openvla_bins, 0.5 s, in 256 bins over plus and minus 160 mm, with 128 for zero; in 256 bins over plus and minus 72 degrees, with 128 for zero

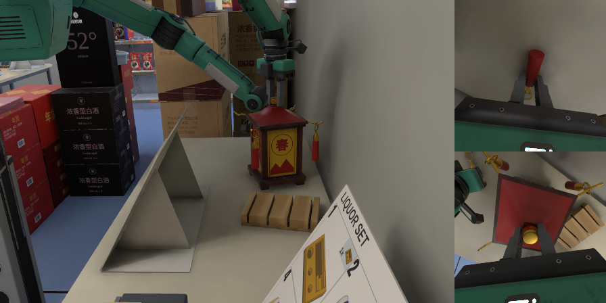R 142 -148 1182, 5 94 34, 61 24 -76, 27. L 153 -1 1457, 25 85 47, -60 -25 76, 16. Base. Camera 528, -4 -94 -35

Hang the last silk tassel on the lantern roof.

128 128 128 128 128 128 0 128 90 114 135 139 123 1 128 128 128
